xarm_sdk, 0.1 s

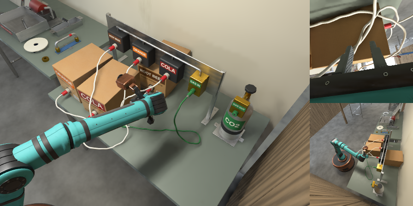R 827 57 939, -9 74 -66, -99 -13 -1, 36. Base. Camera 434 -511 1800, 45 44 -78, 71 -70 1
arm.set_servo_cartesian([826.7, 56.5, 938.5, -179.3, 48.4, -81.9])
arm.set_gripper_position(276)
base.move(0.0, 0.0, 0.0)

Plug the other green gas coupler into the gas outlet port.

arm.set_servo_cartesian([825.4, 48.2, 887.7, -180.0, 48.1, -70.4])
base.move(0.1, 0.0, 0.0)
